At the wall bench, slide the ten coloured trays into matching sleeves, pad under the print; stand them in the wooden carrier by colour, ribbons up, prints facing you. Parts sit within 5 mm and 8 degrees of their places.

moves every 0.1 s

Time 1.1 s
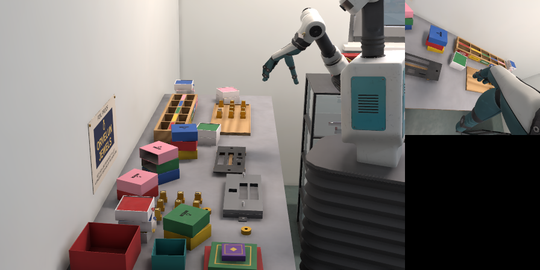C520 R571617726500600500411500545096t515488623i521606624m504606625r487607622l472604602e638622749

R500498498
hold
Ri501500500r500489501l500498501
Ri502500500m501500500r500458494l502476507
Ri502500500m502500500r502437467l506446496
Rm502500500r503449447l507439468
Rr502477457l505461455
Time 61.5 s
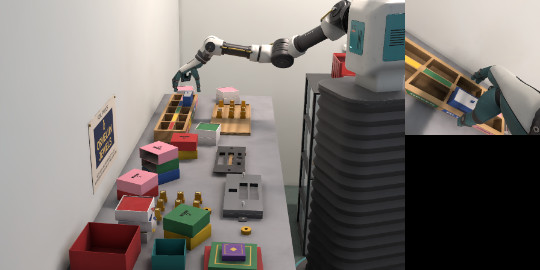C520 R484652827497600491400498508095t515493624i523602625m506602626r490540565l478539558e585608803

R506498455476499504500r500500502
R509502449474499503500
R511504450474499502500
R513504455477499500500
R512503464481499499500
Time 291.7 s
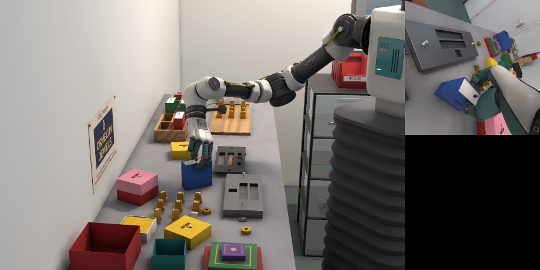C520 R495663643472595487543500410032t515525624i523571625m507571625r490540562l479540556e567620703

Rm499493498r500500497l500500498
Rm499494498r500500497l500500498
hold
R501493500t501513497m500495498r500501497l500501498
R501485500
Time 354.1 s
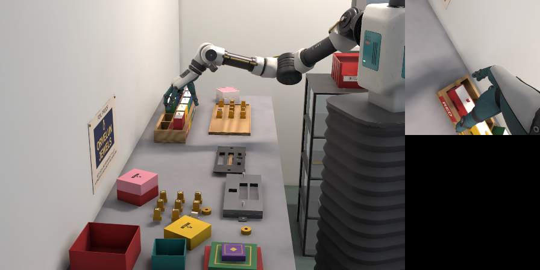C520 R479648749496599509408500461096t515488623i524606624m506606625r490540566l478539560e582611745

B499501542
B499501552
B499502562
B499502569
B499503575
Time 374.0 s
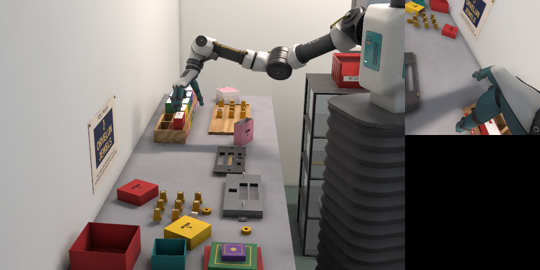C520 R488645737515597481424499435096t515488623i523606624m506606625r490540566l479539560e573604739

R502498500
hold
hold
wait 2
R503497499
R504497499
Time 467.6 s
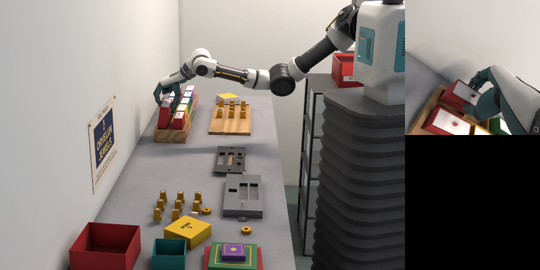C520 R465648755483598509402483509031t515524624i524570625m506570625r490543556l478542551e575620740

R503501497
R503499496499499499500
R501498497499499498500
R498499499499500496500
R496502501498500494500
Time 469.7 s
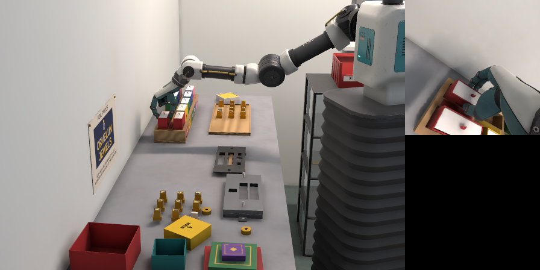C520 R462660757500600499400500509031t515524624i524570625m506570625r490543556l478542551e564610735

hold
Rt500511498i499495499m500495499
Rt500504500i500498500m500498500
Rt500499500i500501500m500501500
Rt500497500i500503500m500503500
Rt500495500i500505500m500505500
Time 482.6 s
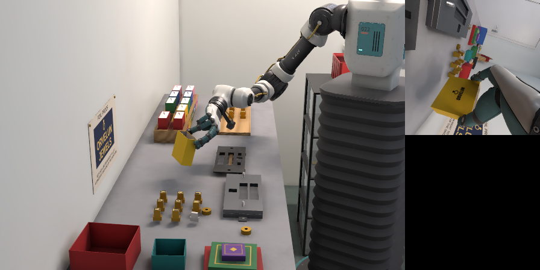C520 R491649661418542462542500409086t515497625i524597627m507597625r489543556l478541551e569630760

B455474500
R501499500 B457475500
B458475499
B460477499
B463479499
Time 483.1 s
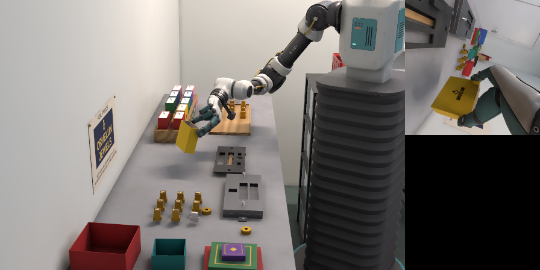C520 R493649687418542462542500409086t515497625i524597627m507597625r489543556l478541551e571630786

B466481500
B469482500
B473484499
Rt502514501i498497500m500492500 B477487499
B481490500
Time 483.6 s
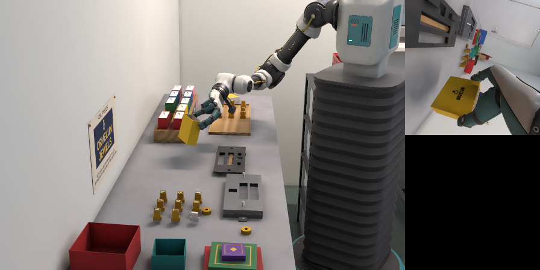C520 R495649705418542462542500409086t515497625i523597627m506597625r489543556l478541551e573631805

B486492500
B491494500
B496497500
Rt499515502i500498501
hold
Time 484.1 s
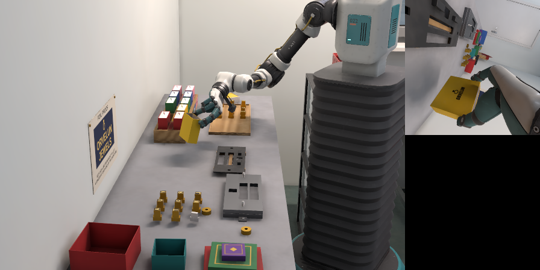C520 R495649708418542462542500409086t516497625i523598627m506597626r489543556l478541551e573631810

hold
hold
Rt499513501i499495501
hold
hold
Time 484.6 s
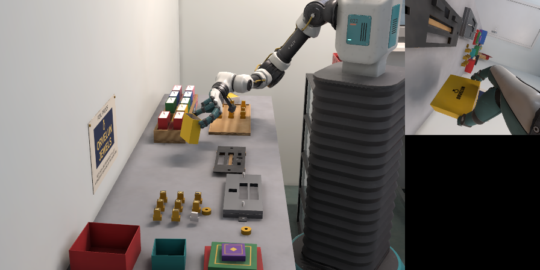C520 R495649708418542462542500409086t516498625i523599626m506598625r489543556l478541551e573630810

hold
R501503499502499497500
R502508499503498493500
R502517499505497490500
R502524499506497488500t498513501i500495501
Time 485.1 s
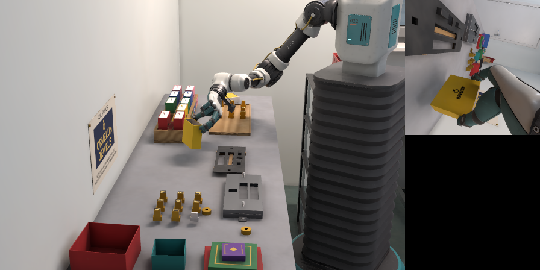C520 R495655708424553462545500411086t515498625i523599626m506598625r489543556l478541551e571630809

R502524499505498491500
R502520499502499495500
R502514499
R501510500t500510501i500496501m500493500
R501505500t500503500i500499500m500498500
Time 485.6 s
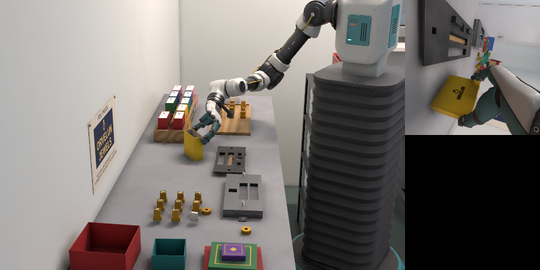C520 R496664708428559463546500411086t514497624i524598627m506598625r489543556l478541551e572631805

Rt500499500i500501500m500501500
Rt500497500i500503499m500503500
Rt500496500i500503499m500505500
Rt501493499i500503499m500508500r500499502l500500503
Ri500506498m500506500r500498506l500499503
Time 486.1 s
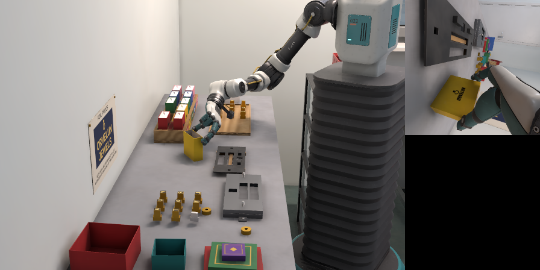C520 R496665708428559463546500411096t514490624i523600626m506605625r490542558l478541553e572632805

Rm500503500r500499505l501498506
hold
Ri500504499r500500502l500500503
Rr500500502l500500502
Rr500500502
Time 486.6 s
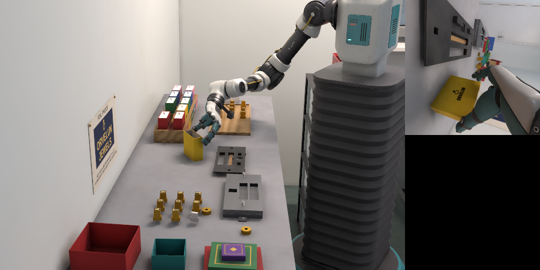C520 R496665708428559463546500411096t515488623i523605625m506607625r490541564l478540558e572632805

Rr500500502
Rl501500501
hold
Rr500499501
R503494501
R507487503
R511480504r500500501
R512476504500501499500
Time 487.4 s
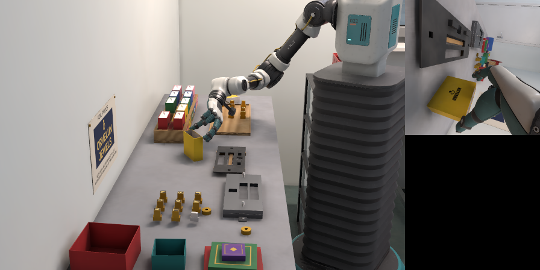C520 R498661709428559463546500411096t515488623i523605624m506607625r490540566l479539559e572630808

R509476500498505495500
R504478493495511490500
R499482486492518485500
R496484481489522481500
R494487478488524479500
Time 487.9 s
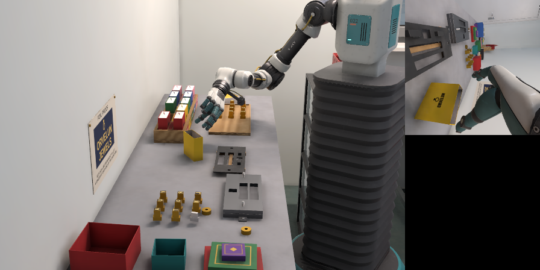C520 R499651705434569472523482404096t515488623i523605624m506607625r490541566l479539559e573633803

R493489478488525479500
R493491479488525479500
R492492479488525479500
R492492479488525479500
R492492479489525479500
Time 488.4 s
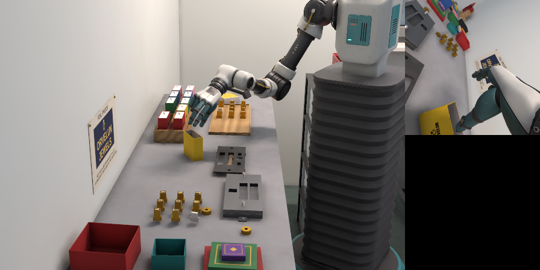C520 R495648695454586480470463412096t515488623i523605624m506607625r490541566l479539559e576637781

R492493480489525479500
R491494480488525479500
R491495481488525479500
R491495481488525479500
R492495481488524479500
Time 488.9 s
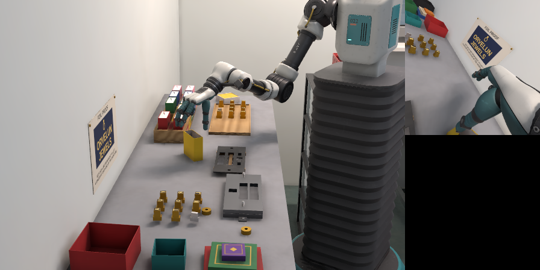C520 R491646684480595476423469444096t515488623i523605624m506607625r490541566l479539559e575634762

R491495481488525479500
R492496482489524480500
R492496483490522481500
R494497485491519484500
R496497489493514489500
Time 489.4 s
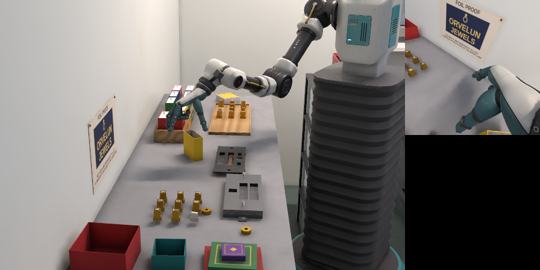C520 R487645674501592461401494484096t515488623i523605624m506607625r490541566l479539559e571625747

R499498494496509493500
hold
R501497500
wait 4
R502498501
hold
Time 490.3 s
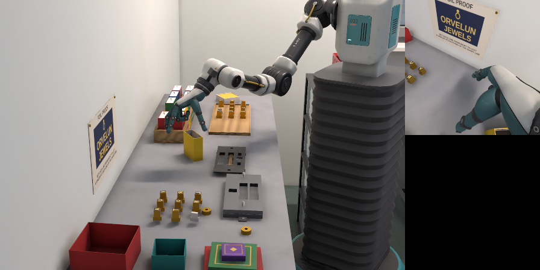C520 R486645673503591458400500492096t515488623i523605624m506607625r490541566l479539559e570623745

hold
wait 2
B498499500
B496498501
B495498501
B494497501
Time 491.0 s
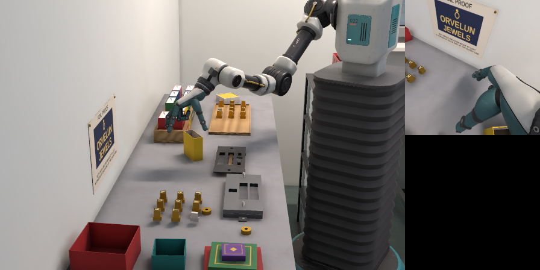C520 R487645674503591458400500492096t515488623i523605624m506607625r490541566l479539559e570623747

B492497501
R501498500 B491496502
B490496502
B491496502
B491497502
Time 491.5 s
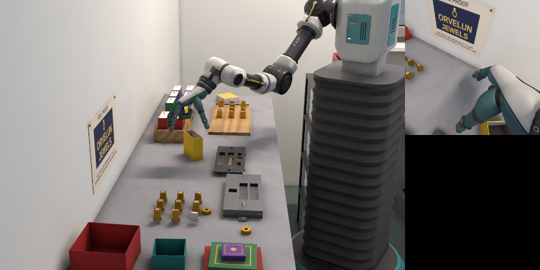C520 R489645678503591458400500491096t515488623i523605624m506607625r490541566l479539559e571623751

B492497502
B493497501
B495497501
hold
B499499500
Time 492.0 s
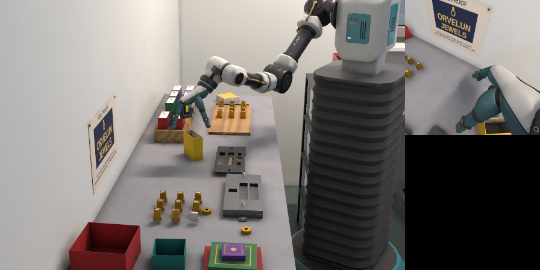C520 R489645681504591458400500491096t515488623i523605624m506607625r490541566l479539559e572623754

hold
hold
B499500501
hold
B498500500
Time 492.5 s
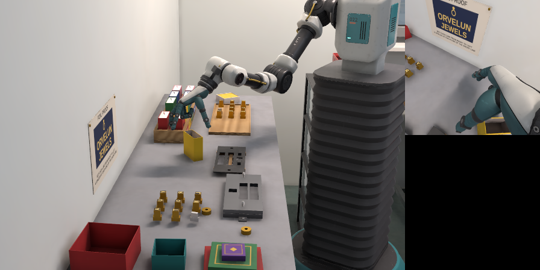C520 R490645681504591458400500491096t515488623i523605624m506607625r490541566l479539559e572623754

B498499500
B498499500
B498499501
B497499501
B497499501
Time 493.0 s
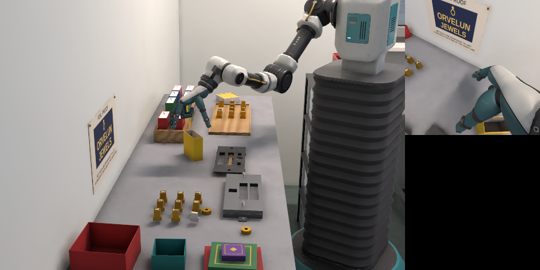C520 R490645682504591458400500491096t515488623i523605624m506607625r490541566l479539559e572623755

B497498500
B496498500
B496498501
B496499501
B496498501
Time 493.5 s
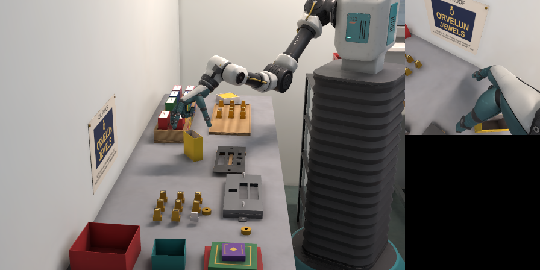C520 R491645684504591458400500490096t515488623i523605624m506607625r490541566l479539559e573623757

B495498501
B495498501
B495498501
B505502499
B512505497
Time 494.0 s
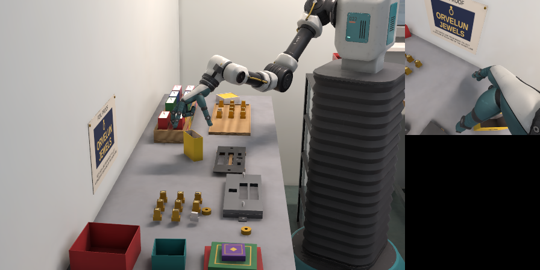C520 R491644684504590457400500490096t515488623i523605624m506607625r490541566l479539559e573623758

B511504498
hold
hold
hold
hold
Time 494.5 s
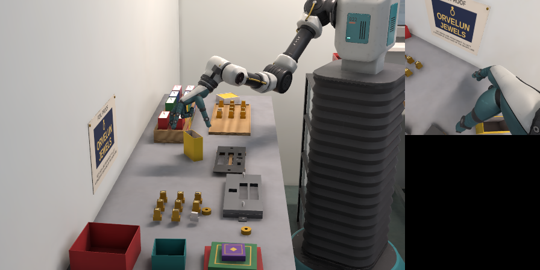C520 R490645683504590458400500491096t515488623i523605624m506607625r490541566l479539559e572623756

hold
hold
hold
hold
hold
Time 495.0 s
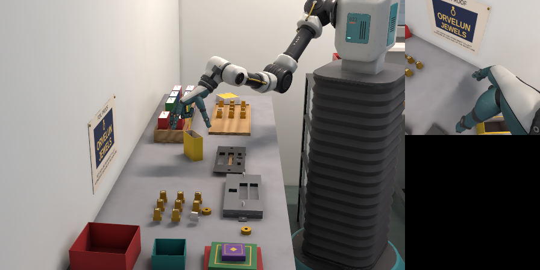C520 R490645681504591458400500491096t515488623i523605624m506607625r490541566l479539559e572623756

hold
hold
hold
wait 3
B502501500
B504502499
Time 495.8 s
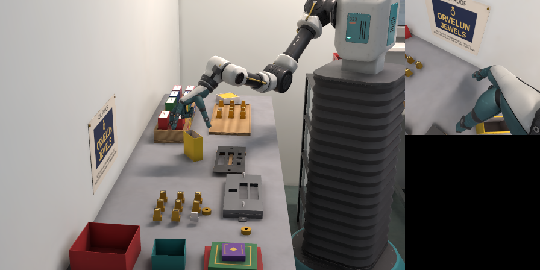C520 R490645682504591458400500491096t515488623i523605624m506607625r490541566l479539559e572623755

B505502499
B504502499
R502496501 B499500500
R504489502
R509479503
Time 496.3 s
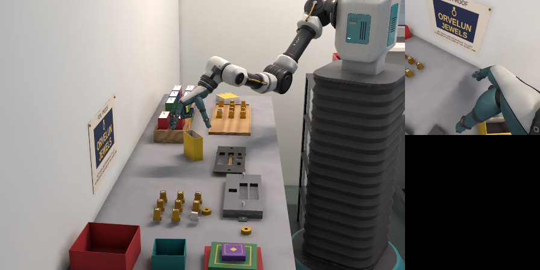C520 R490644680504591458400500491096t515488623i523605624m506607625r490541566l479539559e572623755

R515471501
R520468496
R523466495
R522469497
R518476500
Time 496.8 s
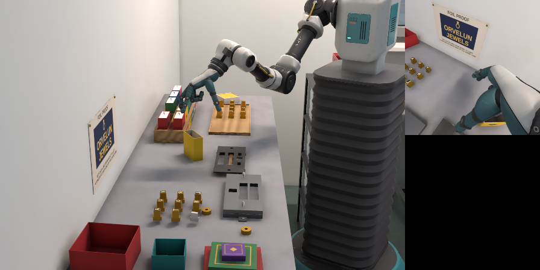C520 R499629680503591458400500491096t515488623i523605624m506607625r490541566l479539559e575623751

R512484501
R507491500
hold
R501498500
hold
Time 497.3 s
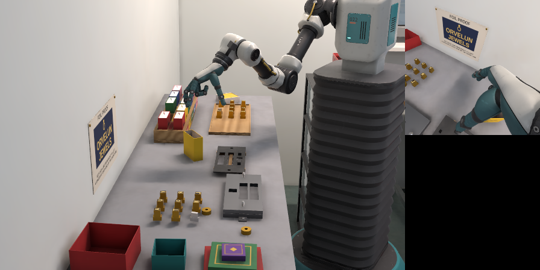C520 R502625680504591458400500491096t515488623i523605624m506607625r490541566l479539559e576623750

hold
B500500496
B502500486
B504501473
B505501461
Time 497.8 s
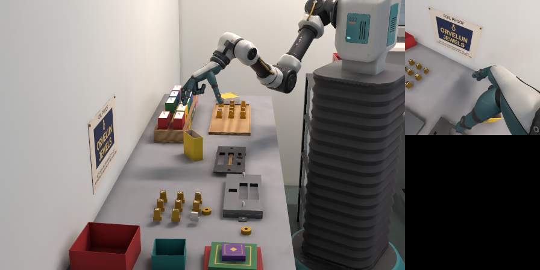C520 R498625686502591458400500495096t515488623i523605624m506607625r490541566l479539559e575622752

B506502450
B508502441
B509502433
B510502428
B511502424
